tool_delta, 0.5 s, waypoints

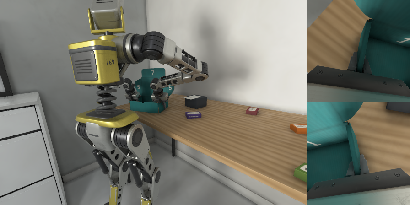R 52 303 1019, 24 87 42, 88 0 -48, 10. L -154 302 1130, 23 88 42, 88 0 -48, 11. Base. Camera 326, -2 25 97, 100 6 0

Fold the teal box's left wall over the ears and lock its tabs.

R495502512500502500499 L503498502500503500498 B500500500
